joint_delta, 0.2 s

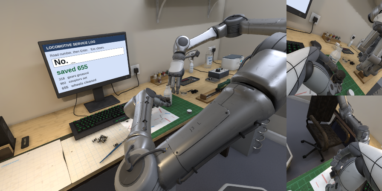R joints 90 30 -92 84 -48 51 113, 505 115 171, 1 0 -100, -48 88 0, 44, tips 14 21 134, 26 82 135, 7 81 135, -11 44 71. L joints 12 57 -22 118 104 -40 25, 517 179 107, -29 -86 -42, -95 32 0, 19, tips 15 -31 135, 26 -66 135, 8 -67 136, -11 -47 60. Torso joints 675. Camera -21 658 505, 76 -48 -44, -56 -83 -8

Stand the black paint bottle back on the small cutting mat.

R485474525442526654308499t500500500i500500500r500500500 L451531552481546512463485t495480494i499508497m499509497r500501500 T499
